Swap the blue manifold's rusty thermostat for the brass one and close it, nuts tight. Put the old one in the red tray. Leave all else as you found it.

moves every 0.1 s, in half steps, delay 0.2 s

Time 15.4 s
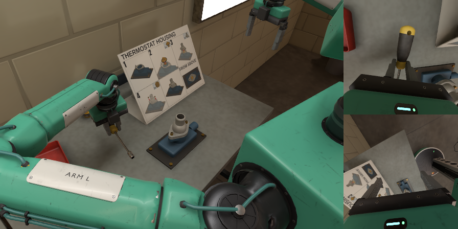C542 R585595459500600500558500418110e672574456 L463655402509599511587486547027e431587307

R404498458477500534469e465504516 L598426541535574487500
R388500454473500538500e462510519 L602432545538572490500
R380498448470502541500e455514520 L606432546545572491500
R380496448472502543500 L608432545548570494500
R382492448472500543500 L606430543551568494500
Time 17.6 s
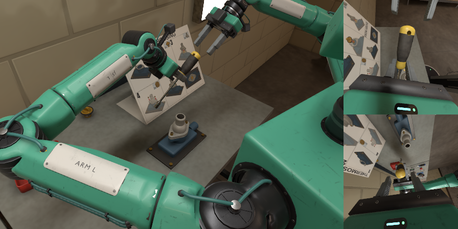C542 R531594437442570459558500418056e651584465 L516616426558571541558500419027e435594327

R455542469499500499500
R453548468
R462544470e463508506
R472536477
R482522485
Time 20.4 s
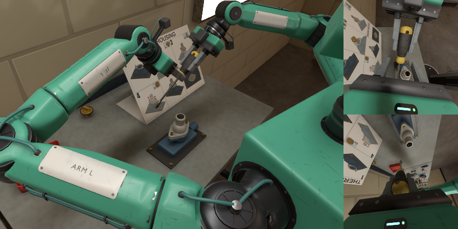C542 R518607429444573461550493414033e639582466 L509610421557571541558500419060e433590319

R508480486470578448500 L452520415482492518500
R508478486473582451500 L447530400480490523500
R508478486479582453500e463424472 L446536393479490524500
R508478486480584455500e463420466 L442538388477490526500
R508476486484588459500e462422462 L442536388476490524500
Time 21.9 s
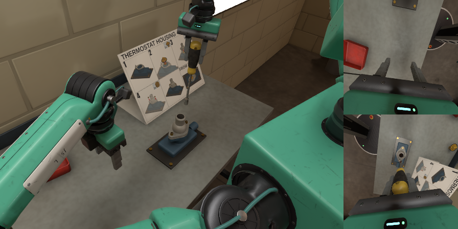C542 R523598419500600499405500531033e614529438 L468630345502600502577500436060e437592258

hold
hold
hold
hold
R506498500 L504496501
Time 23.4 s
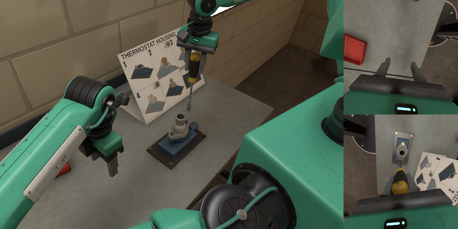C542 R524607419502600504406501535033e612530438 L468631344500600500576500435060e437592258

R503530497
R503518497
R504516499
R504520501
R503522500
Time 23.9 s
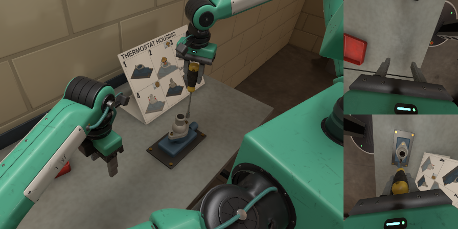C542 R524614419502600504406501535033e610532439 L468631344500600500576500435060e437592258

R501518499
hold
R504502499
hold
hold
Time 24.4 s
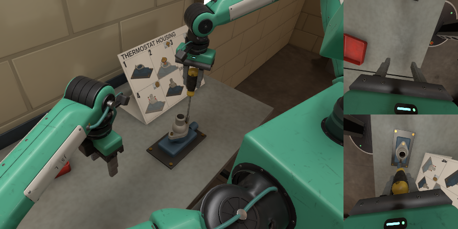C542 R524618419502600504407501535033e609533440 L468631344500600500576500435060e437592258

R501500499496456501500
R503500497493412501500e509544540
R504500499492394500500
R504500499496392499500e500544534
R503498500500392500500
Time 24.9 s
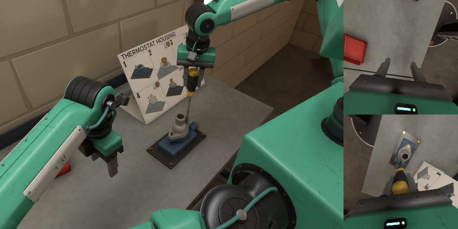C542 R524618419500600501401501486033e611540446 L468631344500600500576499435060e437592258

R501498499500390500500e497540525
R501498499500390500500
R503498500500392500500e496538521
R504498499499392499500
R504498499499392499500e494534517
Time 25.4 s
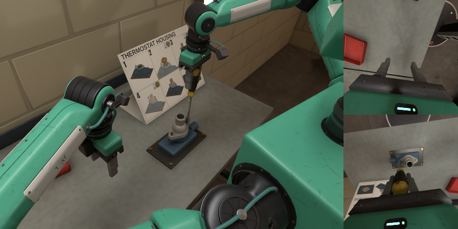C542 R524618419500600500459500409033e611550453 L468631344500600500576499435060e437592258

R503498500500390500500
R503498500500394500500e494532514
R504498499500394500500
R503498497500392500500e492532511
R503498500500392500500
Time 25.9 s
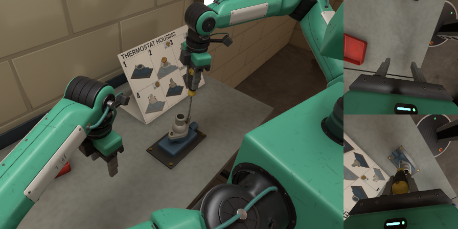C542 R524618419501600500554500416033e610559457 L468631344500600500576500435060e437592258

R503498500500390500500e493530510
R503498500500392500500
R501498499500394500500e493526507
R504498499500392500500
R504498499500392500500e493526507
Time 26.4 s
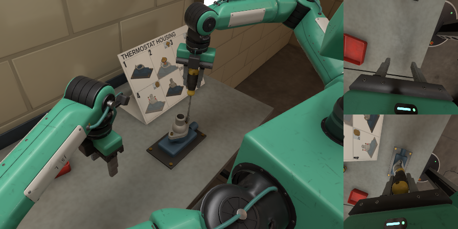C542 R524618419501600500600499499033e608567460 L468631344500600500576500435060e437592258

R503498500500390500500
R501498499500392500500e492526506
R501498499500392500500
R504498499499392499500e493524504
R504498499499392499500
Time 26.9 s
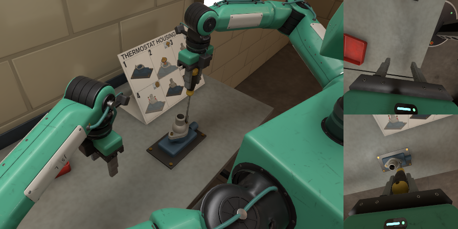C542 R524618419500600501555499583033e607574462 L468631344500600500576499435060e437592258

R503498500500398500500e494520503
R503498500500434500500
hold
hold
hold
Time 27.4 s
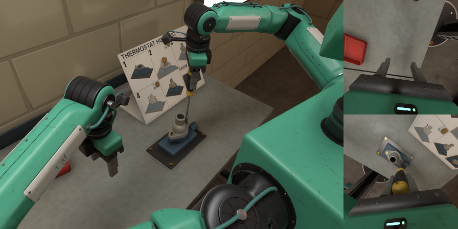C542 R524618419501600500490500599033e605578462 L468631344500600500576500435060e437593258

R503500500499500501519
hold
R504498499
hold
R503498500501524501500
R503498500501568501500e503484497
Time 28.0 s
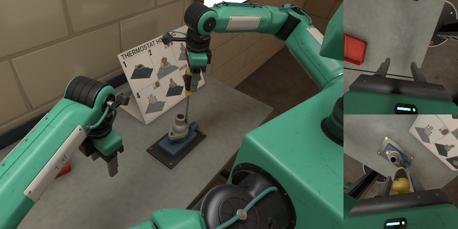C542 R524618419500600500490500599052e606578462 L468631344500600500576500435060e437593258

R503498500500602500500
R504498499500612500500e503476494
R503498500500612500500
R503498500500614500500e501474493
R503498500501614501500
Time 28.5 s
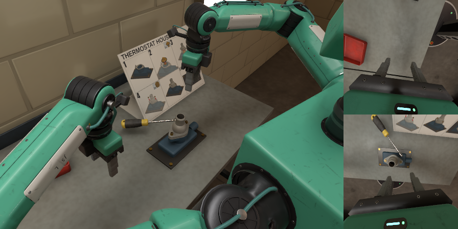C542 R524618419500600500559500581052e607573461 L468631344500600500576499435060e437593258

R504498499501614501500e504472493
R504498499500612500500
R503498500500614500500e503472492
R503500500500614500500
R503498500500614500500e504472490
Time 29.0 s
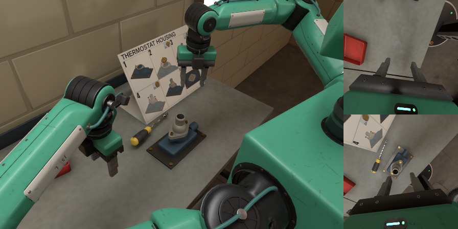C542 R524618419501600500599499489052e608565459 L468631344500600500576500435060e437592258

R503498500501612501500
R503498500501612501500e504468487
R504498499500614500500
R503496500500614500500e503466486
R503498500500614500500
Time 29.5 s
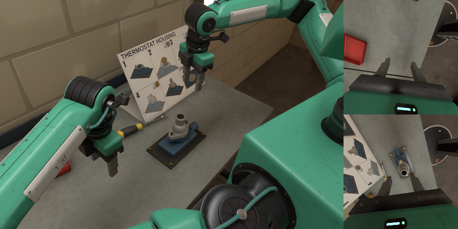C542 R524618419500600501542500409052e610557456 L468631344500600500576499435060e437592258

R501498499501612501500e503466483
R504498499500614503500e504462479
R504498499500614503500
R504498499500614500500e500464477
R503498500500614500500
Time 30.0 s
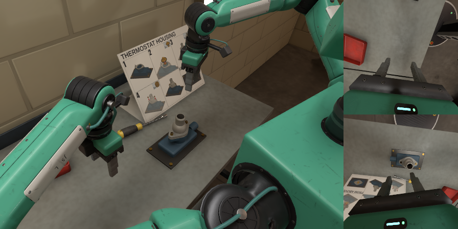C542 R524618419500600500442500419052e611548451 L468631344500600500576499435060e437592258

R501498501500612500500e498460473
R503498500500612500500
R504496499501614501500e497458466
R504498499501614501500
R503498500500612503500e494458460
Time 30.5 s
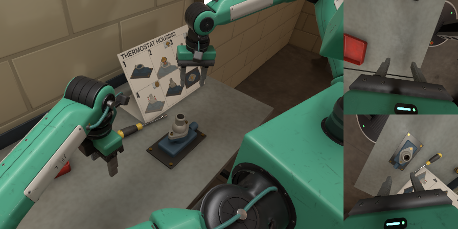C542 R524618419501600500400501509052e611537444 L468631344500600500576499435060e437592258

R503498500500614503500
R503496500500588500500
R503498500500544500500
hold
hold
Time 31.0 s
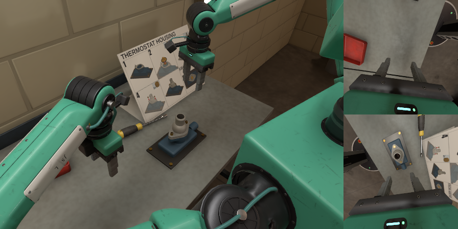C542 R524618419501600500446500584052e610528435 L468631344500600500576500435060e437592258

R504498499500500500460
R503498497500500500460
R503498497500500500460
R503498500500500500479
R503498500
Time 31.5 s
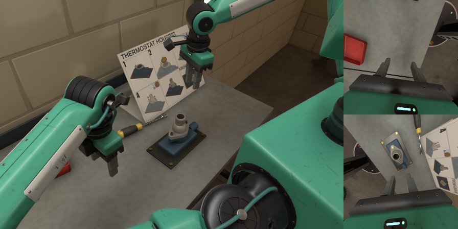C542 R524618419501600500447500585013e610528435 L468631344500600500576500435060e437592258

hold
hold
hold
R504498499500474500500e499508507
R504500499500430500500
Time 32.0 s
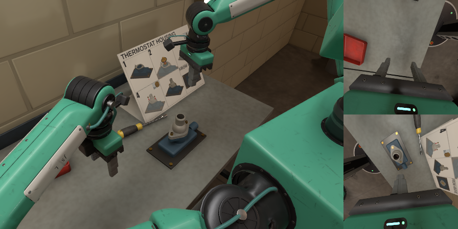C542 R524618419501600500447500585000e610528435 L468631344500600500576500435060e437592258

R503500500500400500500e504540541
R503500500500388500500
R503498500500388500500e500546540
R503500500500386500500
R501500499500386500500e499544533
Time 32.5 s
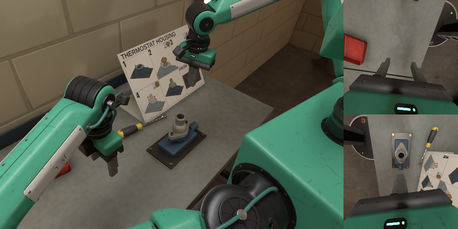C542 R524618419500600500404500527000e611537444 L468631344500600500576500435060e437592258

R504500499499386499500
R504498499499386499500e496540527
R503500500500388500500
R503498500500388500500e496538521
R504500499500388500500
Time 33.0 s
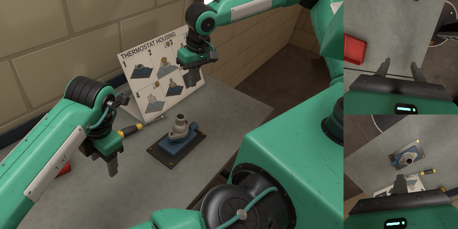C542 R524618419500600500428500430000e611548452 L468631344500600500576500435060e437592258

R503498497500386500500e494536517
R501500499500386500500
R503500500500388500500e492534514
R503500500500386500500
R504498499500386500500e492532511
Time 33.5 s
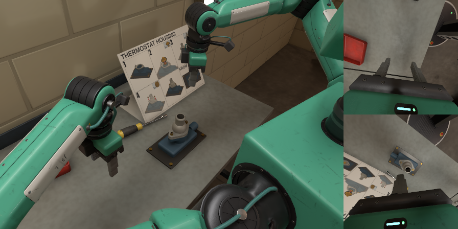C542 R524618419500600500524500403000e610558457 L468631344500600500576500435060e437592258

R503498500500386500500
R503498500501386499500e490532510
R503500500500386500500
R503500497500388500500e493526507
R504498499500386500500
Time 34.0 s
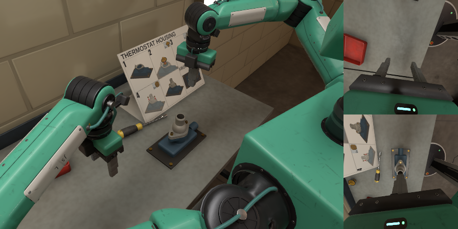C542 R524618419501600500596500472000e608567460 L468631344500600500576500435060e437592258

R504498499500386500500
R503500500500388500500e492526506
R503498500500388500500
R501498499500388500500
R503498497500386500500e493524504
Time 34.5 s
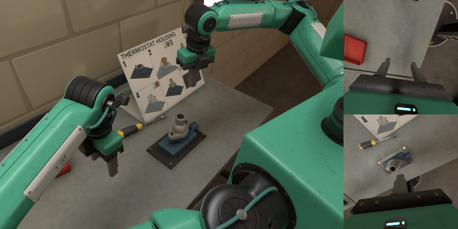C542 R524618419500600500573499568000e607573461 L468631344500600500576500435060e437592258

R503500500500386500500
R503498500500412500500
R504500499500456500500
hold
hold
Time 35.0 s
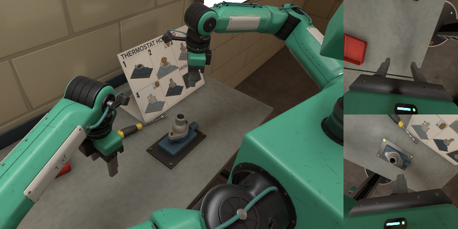C542 R524618419500600500491500600000e605579462 L468631344500600500576499435060e437592258

R503498500
hold
hold
R503498500
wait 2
R530488515490534504540e545500511 L510510532501466501482
R555478532480570511540e595506521 L516520566504432501500
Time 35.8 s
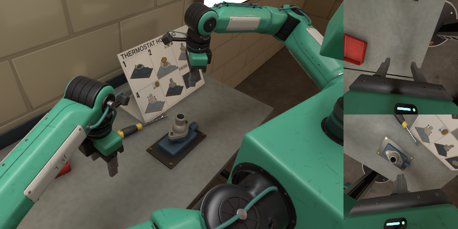C542 R524618419500600501489500599000e605579462 L468631344500600500576500435060e437592258

R572472546476586516540e619510519 L522526589504416501500
R574472545475590514535e623512512 L522528592504410501500
R569470541472590511500e623512504 L519530589507408501500
R568468539467590507500e622514497 L516530586507408501500
R569468541465588504500e619514488 L519530586508408500500
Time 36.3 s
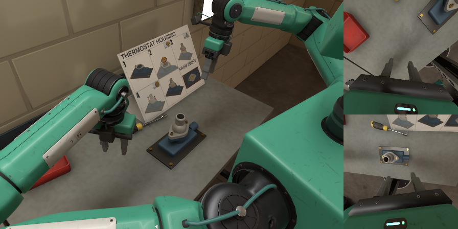C542 R540612430483597485558522579056e635581466 L471638365498600502600502503042e431590281

R571470542462586502500e617516481 L520528590508408500500
R571472542458584500500e610516474 L519528589510408499500
R569470544455582497500 L516528589510408499500
R569468544452580495500 L516530589510408499500e510506592
R568468542448578493500 L517530588511410497500e517506593
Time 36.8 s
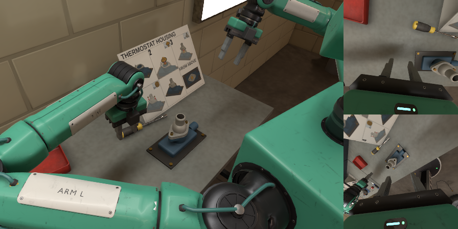C542 R559604442464589471592538503056e666585461 L475646389494600506564500577042e431590307

R569468544445578490500 L517530588511408497500e520510590
R569468541443574489500 L517528588513408496500e523516585
R565468539445568490500 L517530588513410496500e526518582
R557472537449560492500 L514528585513412496500
R533482521469536494500 L513524572513424496500
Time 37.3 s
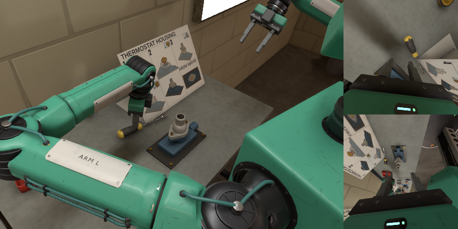C542 R577596454447575460570512430056e689589450 L480655413490599508486491599042e436593330

R510492504489514497500 L510526555511440497500
L503532531507462499500
L499536513503482500500
L500522503
hold
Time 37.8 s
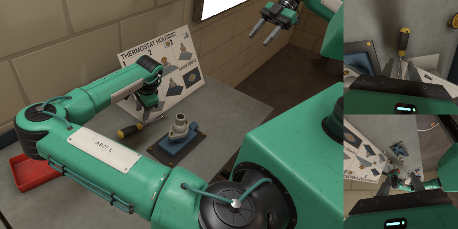C542 R581593457442571459557500418056e693591447 L482663426488599510443485581042e441598342

L500498497501500499500
hold
hold
hold
R499498496 L499498496
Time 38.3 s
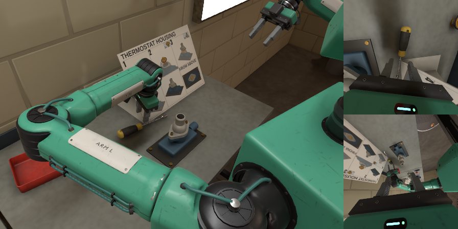C542 R581593457442571459557500418056e693591447 L482664427488599510443485580042e441599342

R497498494 L497498494
hold
R497498494
hold
hold
L493526501500498500500
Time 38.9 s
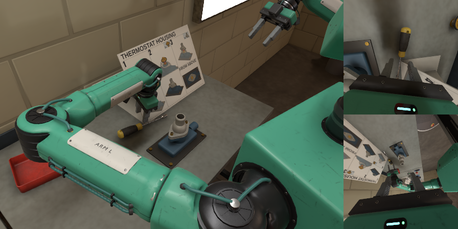C542 R580594456442571459558500418056e692590447 L482664426488599510443485580042e441599341

L487554504501496501500
L484568504
R500498497 L487562504e507528510
L492550503
L496534501
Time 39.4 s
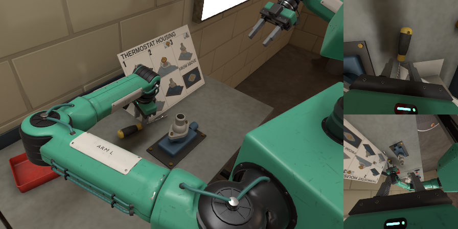C542 R580594457442571459557500418056e693590447 L479675427487599510441484579042e442605342

L497518500
hold
hold
L500498497500500500460
L500498497500500500460
